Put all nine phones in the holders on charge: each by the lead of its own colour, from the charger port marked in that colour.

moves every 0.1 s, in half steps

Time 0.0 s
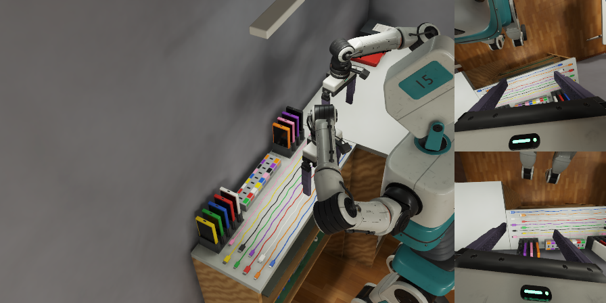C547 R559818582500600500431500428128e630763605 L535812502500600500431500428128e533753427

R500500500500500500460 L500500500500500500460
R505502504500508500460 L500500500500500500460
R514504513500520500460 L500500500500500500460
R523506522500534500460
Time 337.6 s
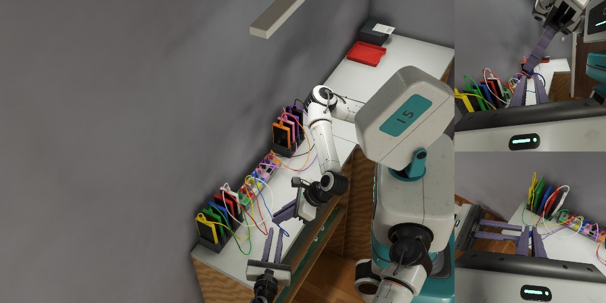C547 R498837485437577514522500598007e539775550 L499842479521500598598500479019e538820365

hold
hold
hold
hold
R484482501500506500500
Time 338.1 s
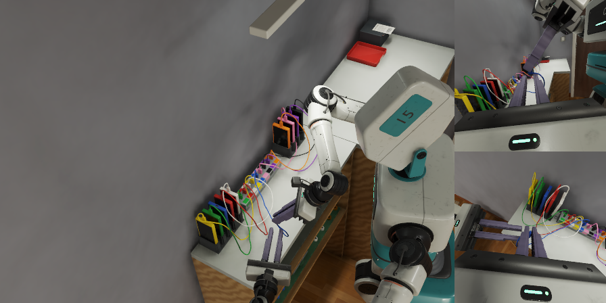C547 R498837485437577514522500598007e539775550 L499842479521500598598500479019e538820365

R463464505500512500500
R440458514500518500500
R426464525500522500500
R415480540499526502500
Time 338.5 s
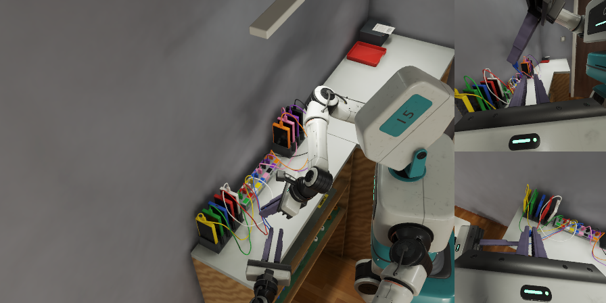C547 R487829488440577522534500594007e540774547 L499842479521500598598500479019e538820365

R412496552499526502500
R415502551501522503500
R423502548501520503500
R441504537499516502500
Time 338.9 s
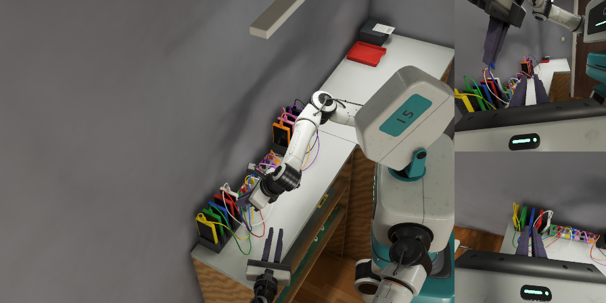C547 R469828499445577533550499586007e538777545 L499842479521500598598500479019e538820365

R460502523499510502500
R480500510
hold
hold
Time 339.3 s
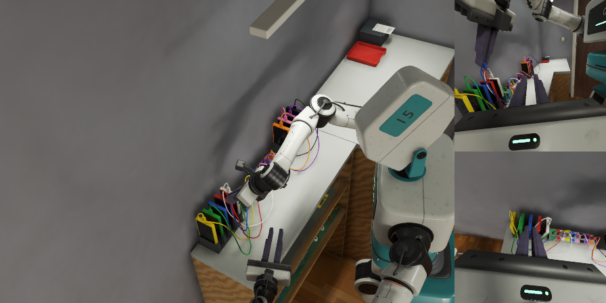C547 R463829502446577535554500584007e538778544 L499842479521500598598500479019e538820365

hold
hold
hold
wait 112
R475504517500502500500
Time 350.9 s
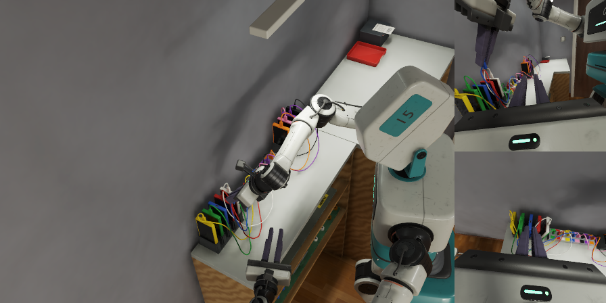C547 R463829502446577535554500584007e538778544 L499842479521500598598500479019e538820365

R448510531
R441526537
R447536533
R461544526
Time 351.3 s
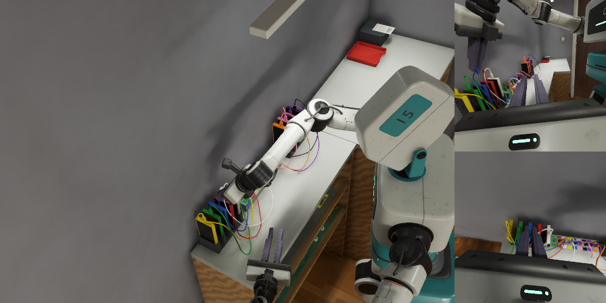C547 R454833509447577536555499583007e536783543 L499842479521500598598500479019e538820365

R474548519
R481540513
R487528509
R494512504
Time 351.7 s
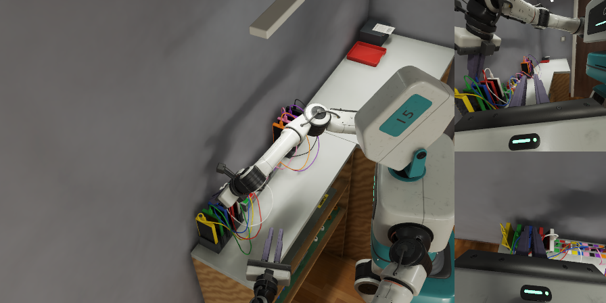C547 R448842513446577535555500584007e535788544 L499842479521500598598500479019e538820365

R498504504
hold
R500500500
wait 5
R501502498
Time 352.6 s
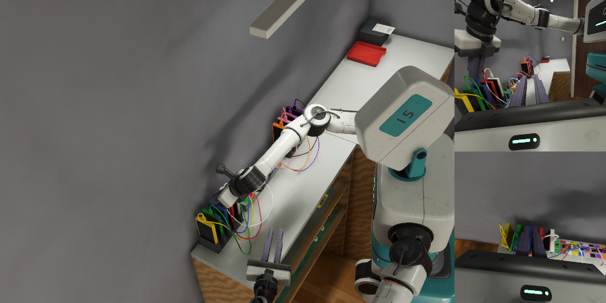C547 R447843513446577535555500584007e535789544 L499842479521500598598500479019e538820365

R501508498
R500510500
R500512500
R501514498
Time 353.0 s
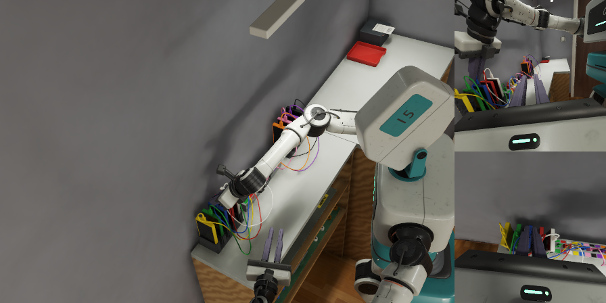C547 R448844513446576536555500584007e534789544 L499842479521500598598500479019e538820365

R501516498
R502520496
R498502499500500500500
R497500501499500497500
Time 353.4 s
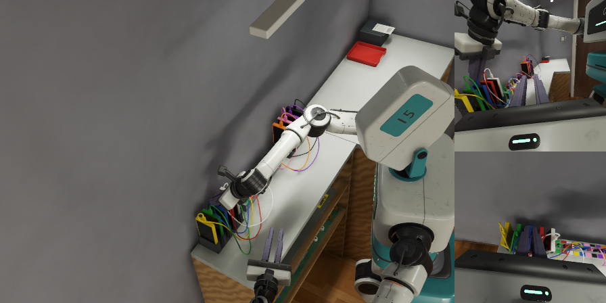C547 R448844513445575536555500583007e534789544 L499842479521500598598500479019e538820365

hold
hold
R501500498
hold
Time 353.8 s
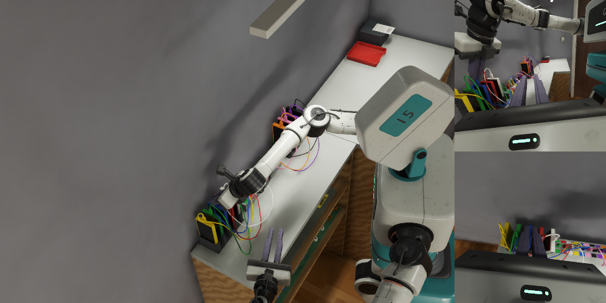C547 R447844513446576536555500583007e534789544 L499842479521500598598500479019e538820365

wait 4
R501504498
R501508498
R501512498498500499500
R501516498
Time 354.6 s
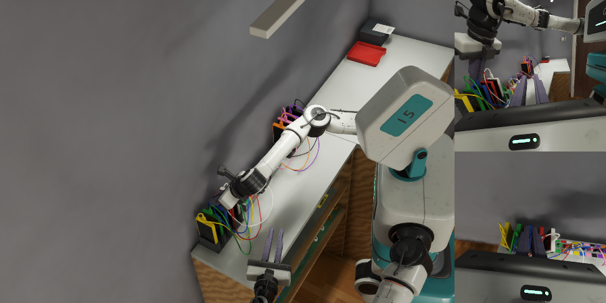C547 R448844513446576536555500583007e534789544 L499842479521500598598500479019e538820365

R501520498
R503526499
R503530499
R503532499
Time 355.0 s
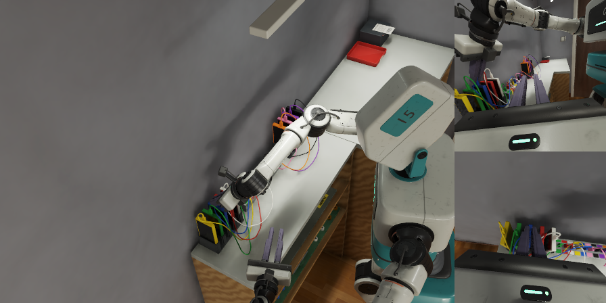C547 R448845513445575536555501583007e534790545 L499842479521500598598500479019e538820365

R504530497
R505536498
R505540498
R506544496
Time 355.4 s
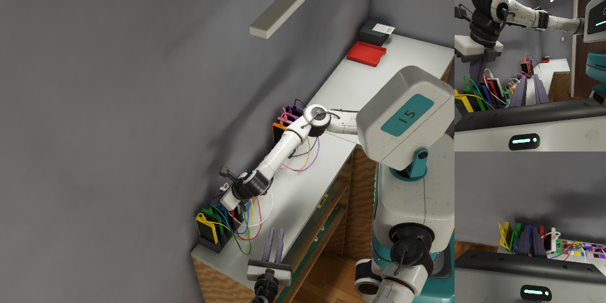C547 R448845513444574536555501583007e534790545 L499842479521500598598500479019e538820365

R496504500501500498500
R496502500499500497500
hold
hold
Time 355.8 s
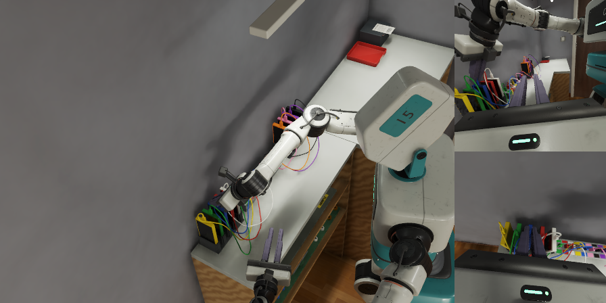C547 R448845513444575536555501583007e534790545 L499842479521500598598500479019e538820365

hold
hold
hold
hold
hold
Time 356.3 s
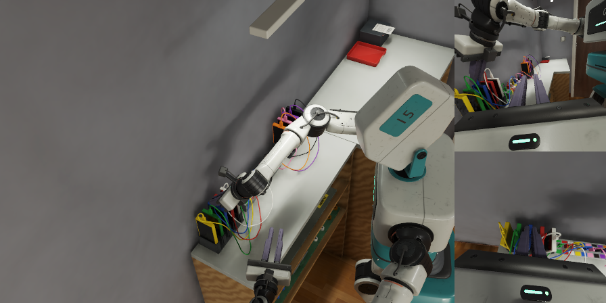C547 R448845513444575536555501583007e534790545 L499842479521500598598500479019e538820365

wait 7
R500502500500500500510
R500502500500500500508
hold
hold
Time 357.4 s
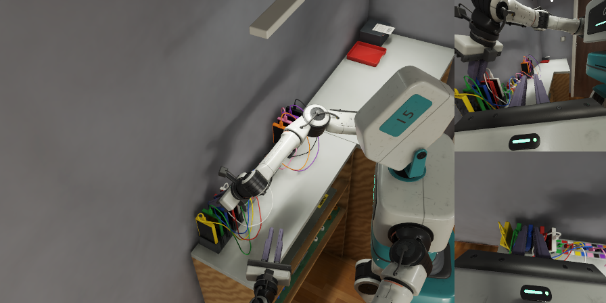C547 R448846513445575536555501583015e534790545 L499842479521500598598500479019e538820365

hold
hold
hold
R516480490
R534456478
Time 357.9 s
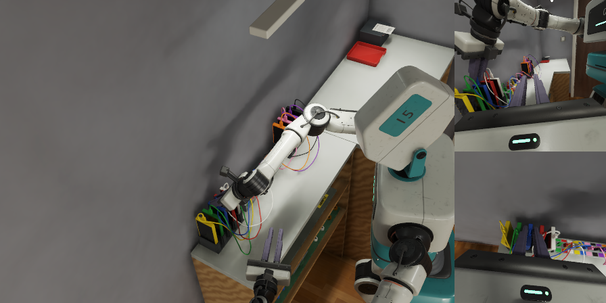C547 R450843511444575536555501583015e535789545 L499842479521500598598500479019e538820365

R554434470
R571430467
R590444473
R604466485
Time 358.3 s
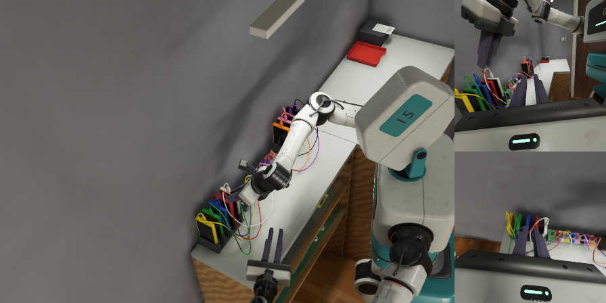C547 R466830505444575536555501583015e538779547 L499842479521500598598500479019e538820365

R610484496
R606494501e518466528
R583500501e520460514
R556502502e515472507
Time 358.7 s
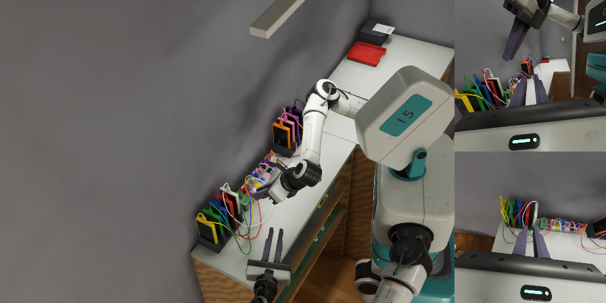C547 R486828505443574536555502584015e541771553 L499842479521500598598500479019e538820365

R530502501
hold
hold
hold
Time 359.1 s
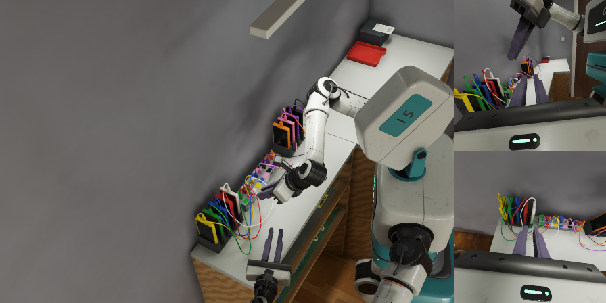C547 R489828505444575536555501583015e542770553 L499842479521500598598500479019e538820365

hold
hold
hold
hold
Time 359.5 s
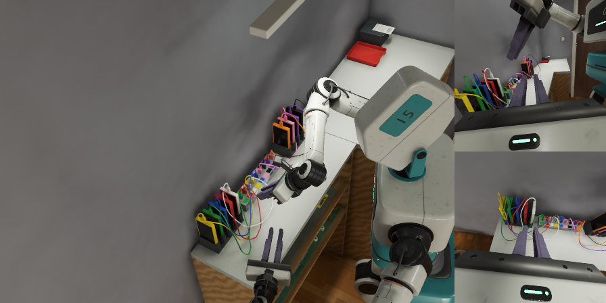C547 R489828505444575536555501583015e542770553 L499842479521500598598500479019e538820365

hold
hold
hold
hold
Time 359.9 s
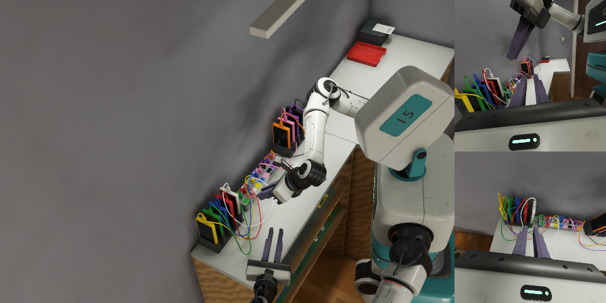C547 R489828505444575536555501583015e542770553 L499842479521500598598500479019e538820365

done
